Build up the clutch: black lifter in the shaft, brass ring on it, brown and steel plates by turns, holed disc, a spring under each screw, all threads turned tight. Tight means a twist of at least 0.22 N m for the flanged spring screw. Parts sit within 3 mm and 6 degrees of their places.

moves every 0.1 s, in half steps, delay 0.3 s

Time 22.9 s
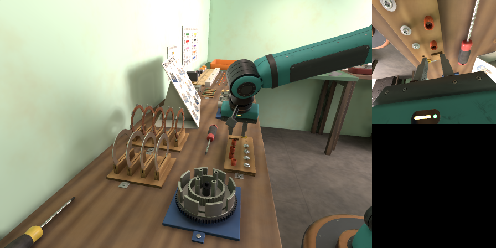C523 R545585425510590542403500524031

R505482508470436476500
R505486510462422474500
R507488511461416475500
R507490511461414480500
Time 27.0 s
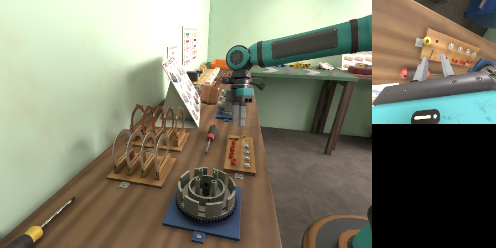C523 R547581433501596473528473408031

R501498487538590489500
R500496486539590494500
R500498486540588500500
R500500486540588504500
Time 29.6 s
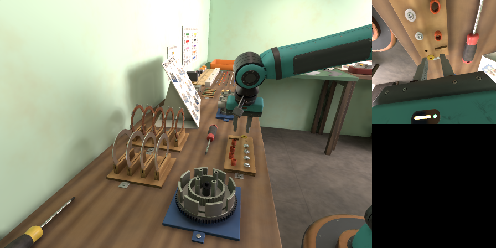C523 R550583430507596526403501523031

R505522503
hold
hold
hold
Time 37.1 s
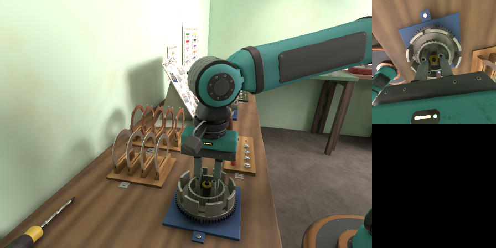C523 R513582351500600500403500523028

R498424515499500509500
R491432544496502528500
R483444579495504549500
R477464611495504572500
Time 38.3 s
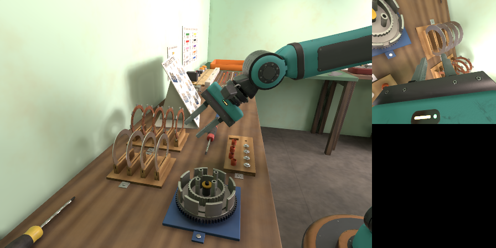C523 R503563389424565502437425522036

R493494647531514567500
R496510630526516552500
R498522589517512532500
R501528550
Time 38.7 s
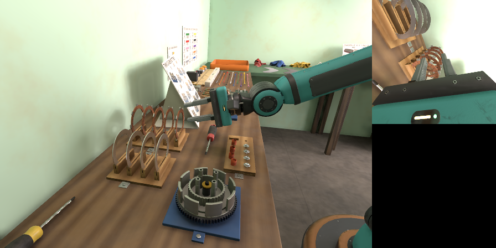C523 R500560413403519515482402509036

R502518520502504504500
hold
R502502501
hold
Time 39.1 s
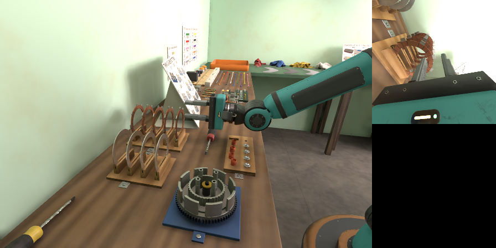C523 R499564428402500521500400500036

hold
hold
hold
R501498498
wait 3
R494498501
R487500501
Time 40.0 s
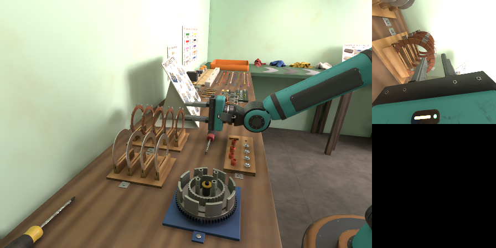C523 R499565428402500522500400500036

R479500503
R479500503
R479498503
R483498504
R489496502
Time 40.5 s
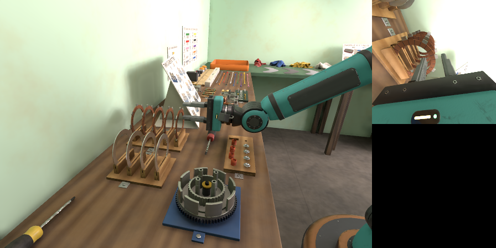C523 R497565428402500522500400500036

hold
hold
R503498499500500500464
hold
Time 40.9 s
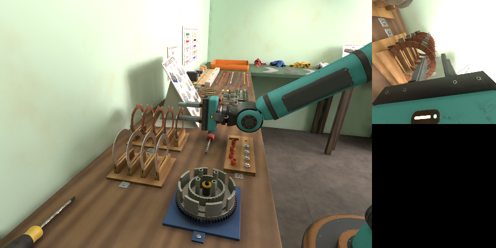C523 R493565429402500522500400500036

hold
hold
hold
hold
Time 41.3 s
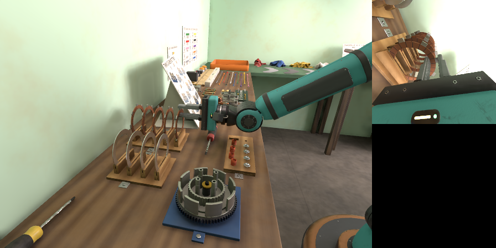C523 R493565429402500522500400500019

R503482499
R501464498
R502442497
R505432489498498499500
R507442462495496492500
R509460433490492482500
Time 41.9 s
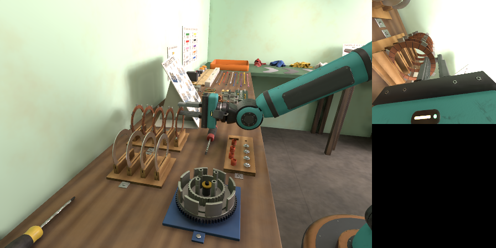C523 R493562429402500522500400500019

R508480405481490462500
R503496391473488445500
R500506380471490430500
R500514372471490422500
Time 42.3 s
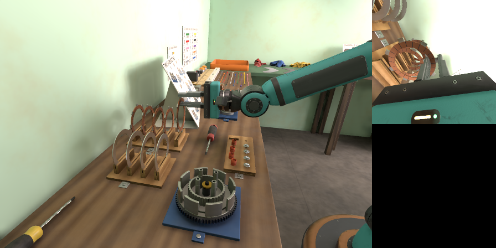C523 R494553422402507519493400504019

R503522365472492416500
R504526358475492413500
R508530361479494409500
R511534363485496408500
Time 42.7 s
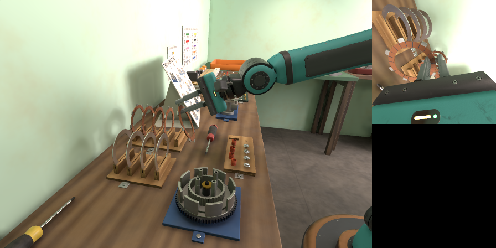C523 R494555401413548509454413519019

R516538366490498406500
R518542370495498407500
R522544379499496419500
R521546392503494436500
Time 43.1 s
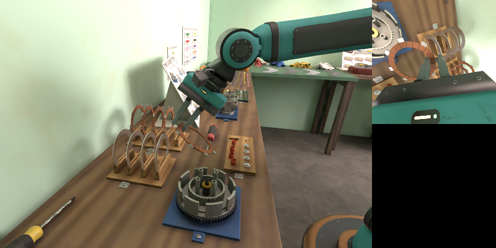C523 R495560377450587500416452525019

R518542426504494460500
R511536460501496479500
R506524487
R502510497499500497500
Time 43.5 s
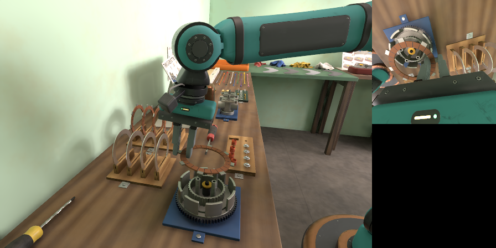C523 R499568356493600500403494523019

hold
hold
hold
hold
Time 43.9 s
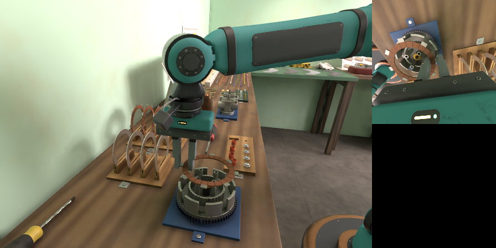C523 R500572353499600500403499522019

hold
R502498504
hold
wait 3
R502502501
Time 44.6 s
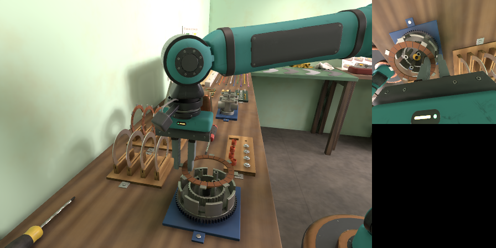C523 R500572353500600500403500522019

R502510501
R502522501
R503532499498498499500
R504534500
R504528500
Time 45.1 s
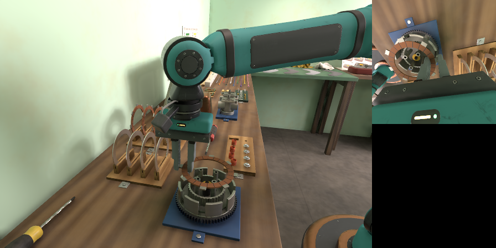C523 R499574353500600501403500522019

R503516502
hold
hold
hold
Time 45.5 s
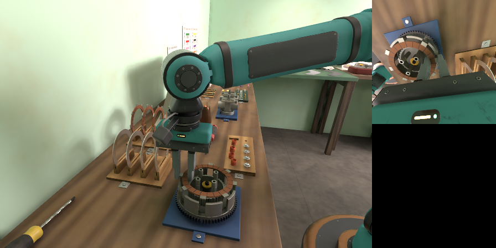C523 R500580353500600500402500521019

R502496501500500500511
hold
hold
hold
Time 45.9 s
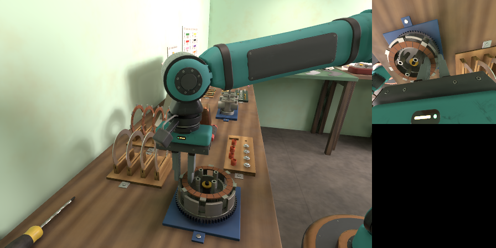C523 R500580353500600500402500521021

hold
hold
hold
R503480499
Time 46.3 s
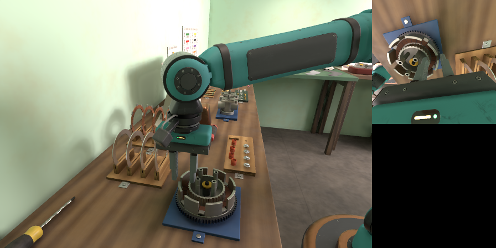C523 R500580353500600500402500521030

R502464501499500502500
R501444503498500506500
R499440509495498516500
R491448518488494535500
R485462528481490557500
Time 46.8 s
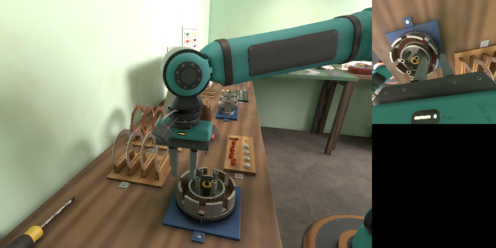C523 R499577353500600500402500521030

R478474538478488576500
R476480542481490587500
R475482548488494594500
R476484549495500594500
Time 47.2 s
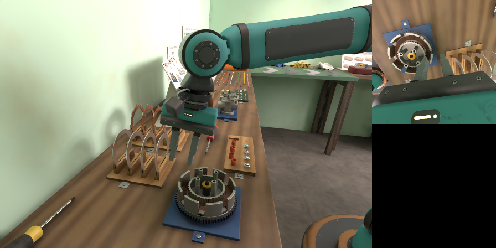C523 R497569356478597491404480518030

R482484548503506585500
R487486544507510571500
R489486536509510560500
R489490540514516561500
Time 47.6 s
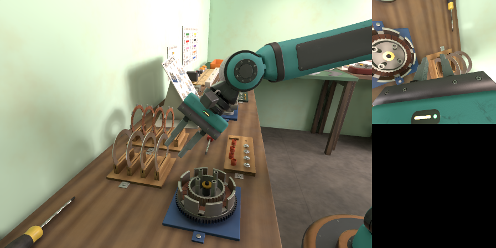C523 R492566364432571483427434518030

R490490550520524565500
R493494557527532569500
R495502561533538564500
R497512553531538553500
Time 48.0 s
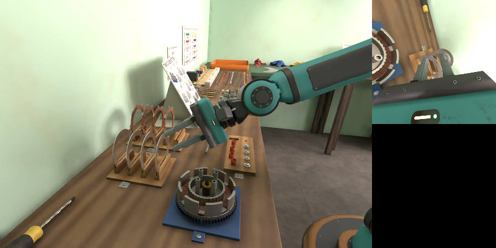C523 R490565371409541492458411517030

R500520538524530534500
R501522522514520519500
hold
hold
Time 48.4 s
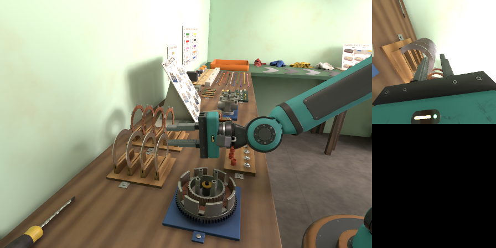C523 R488565380402506516494400505030

hold
hold
R496500502
R489502502502500501500
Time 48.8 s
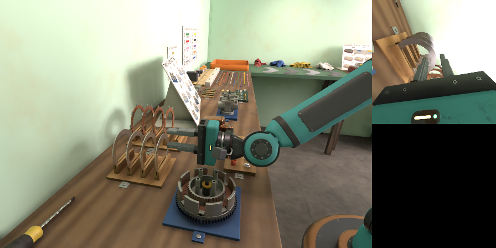C523 R488568382403500522500400500030

R481502504
R478498505
R480496506
R483496504
R491498504
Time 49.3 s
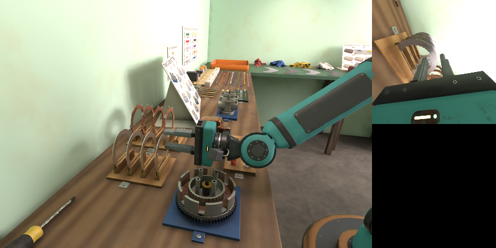C523 R486569382403500522500400500030

hold
hold
hold
R502496501500500500470
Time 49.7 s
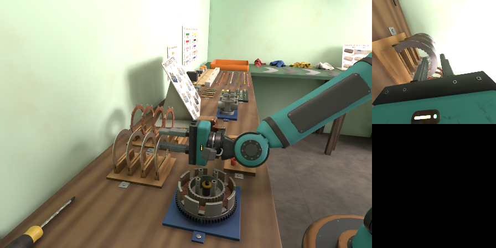C523 R483569383403500522500400499030

hold
hold
hold
hold
hold
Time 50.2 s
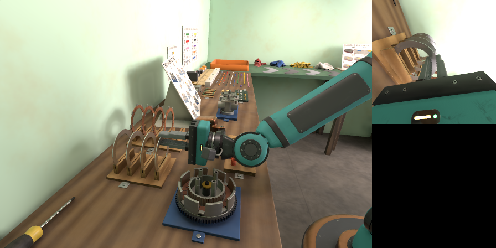C523 R483569383403500522500400499012

R504480500
R504460500
R504434500497498501500
R505418496492492497500
R509418482480478483500
R518424464470462465500
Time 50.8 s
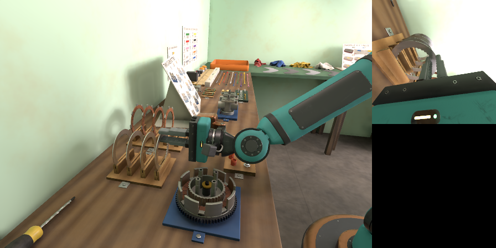C523 R483565383403500522500400499012

R527450453464458444500
R532476445467460429500
R532500442474468422500
R531512444482478420500
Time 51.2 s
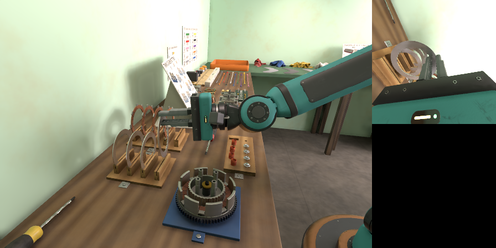C523 R484552379401514507487401511012

R531522447489486417500
R535530444494492411500
R538538439503498405500
R540548440510504402500
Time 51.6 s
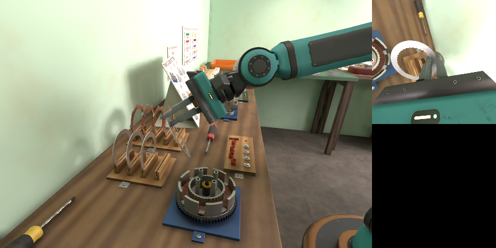C523 R489552369418555485443420519012

R541556446518510405500
R540566455521512411500
R536568466523510427500
R524562480515508450500
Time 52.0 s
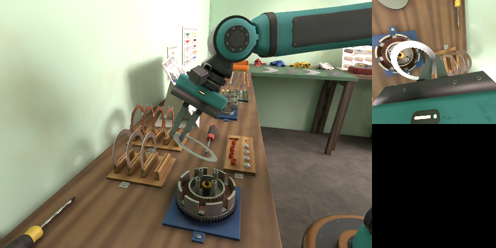C523 R495559359459590487410462518012

R514546490508504472500
hold
hold
R503500499
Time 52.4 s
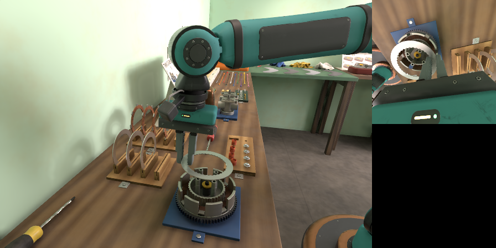C523 R500570353497600499402497522012

hold
hold
hold
R503504502
R502512501
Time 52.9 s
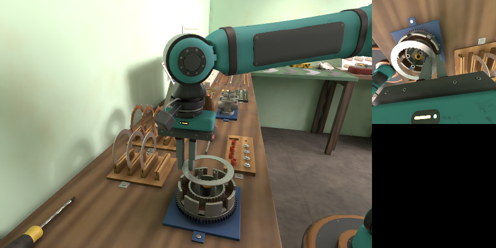C523 R501572353500600500402500522012

R502524501
R503530499
R503532499
R504528500
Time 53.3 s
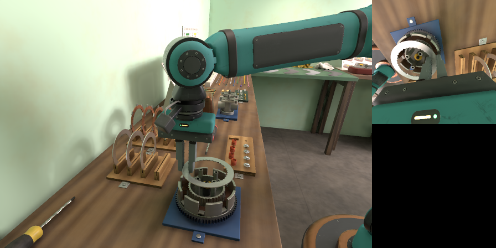C523 R501574353500600500402500522012

R503518502
hold
R502498501
hold
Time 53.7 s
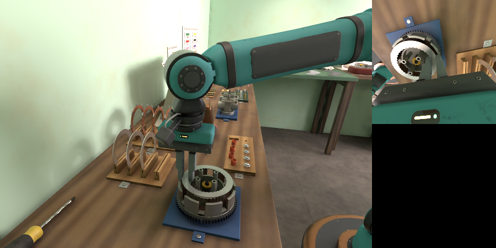C523 R501580353500600500402500522012

hold
hold
R503496502500500500512
hold
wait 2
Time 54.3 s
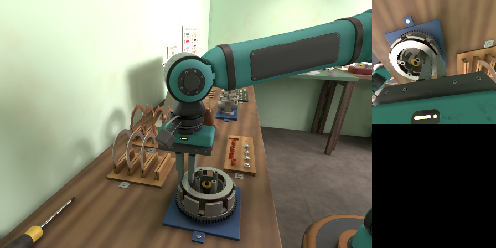C523 R501580353500600500402500522012

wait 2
R502480501
R502462501502500501512
R500444507500500504500
R500438519499502509500
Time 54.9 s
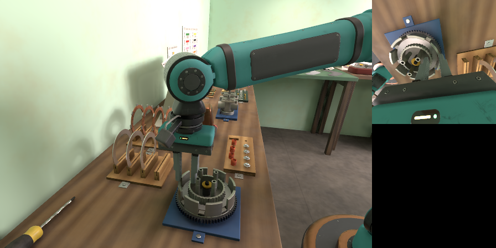C523 R501580353500600500402500522024

R493450552497502527500
R486464586496504547500
R479482612497502572500
R476488624500502585500
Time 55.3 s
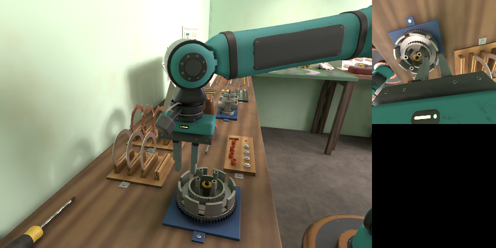C523 R501573354498600500403498522025

R474490630505500593500
R477490634510502594500
R478490635516502591500
R481488635522504589500
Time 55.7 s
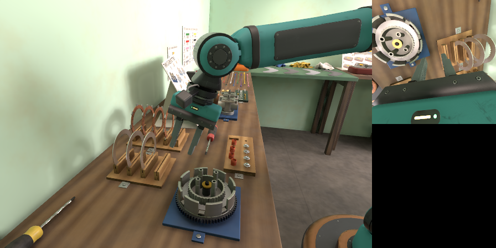C523 R497569371464593498409465524036

R486486635525508587500
R487486636529510585500
R492484637531512579500
R494488636530512569500
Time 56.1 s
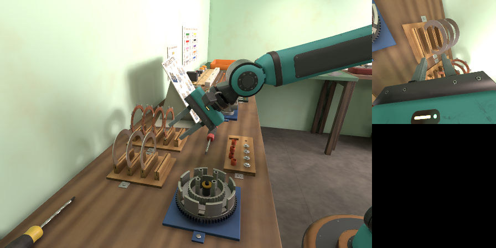C523 R492567393421561504440422520036

R500490628526514557500
R500494597517512537500
R502496565509510520500
R501498532
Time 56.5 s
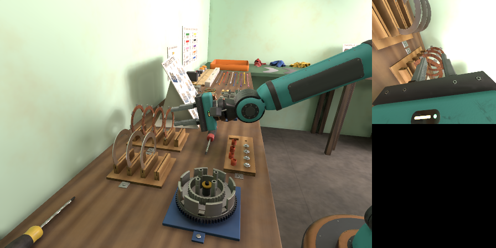C523 R489565417403517515483402507036

R501498513
hold
hold
hold
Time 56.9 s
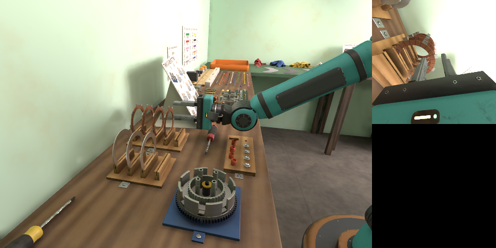C523 R489565430402500522500400500036

hold
hold
hold
R502498497
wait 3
R502498501
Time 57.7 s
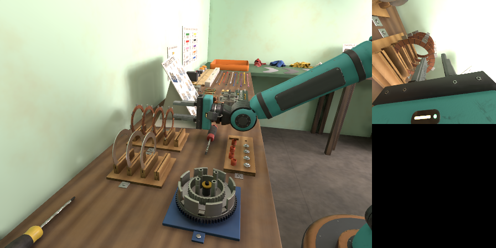C523 R489565430402500522500400500036

R494498501
R488498504
R481498504
R478498505498500499500
R481498504
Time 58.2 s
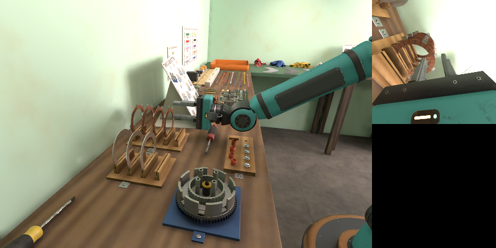C523 R488565430402500522500400500036

R483498504
hold
hold
hold
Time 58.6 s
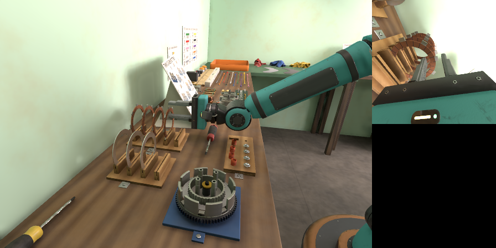C523 R485565431402501522499400501036

R501496498500500500464
hold
hold
R502498501
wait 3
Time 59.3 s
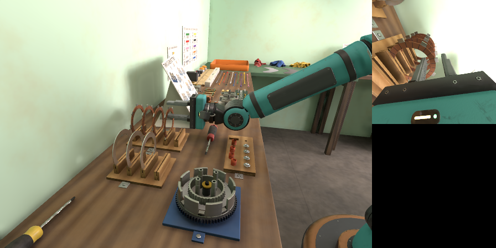C523 R483565431402501522499400501036

hold
hold
hold
R503480499
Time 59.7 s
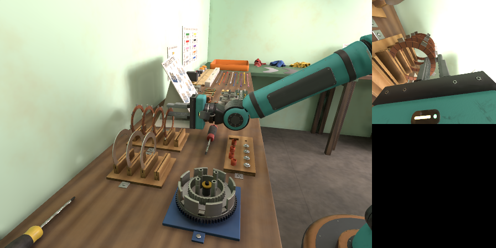C523 R483565431402501522499400501019

R503462499
R504440493
R507434485
R512444458495496492500
R518462431488492481500
R520482401480490461500
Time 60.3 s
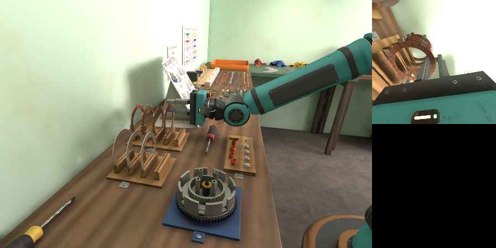C523 R484560431402501522499400501019

R518496386474488443500
R515506375471490430500
R517514371471490422500
R519520365473494419500
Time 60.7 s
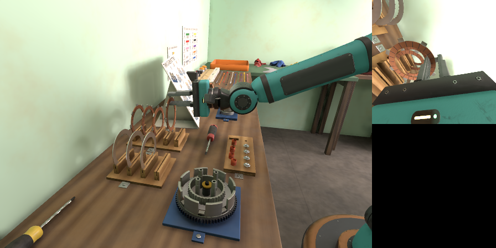C523 R486553421402512519489401506019

R522526360475494416500
R525530360480494412500
R528534362482496408500
R531538361489496405500
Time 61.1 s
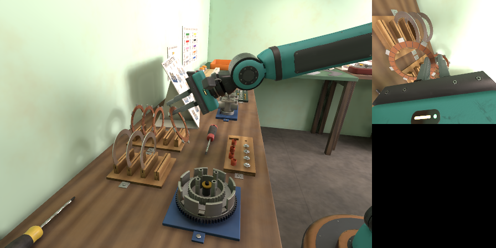C523 R488555399416554508448417521019

R533542365493498406500
R535546373500496417500
R534546389502494433500
R528542423502494459500
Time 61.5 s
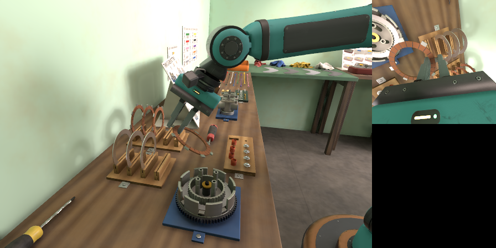C523 R493561375456590499413457526019

R518536457501496477500
R507524485
hold
hold
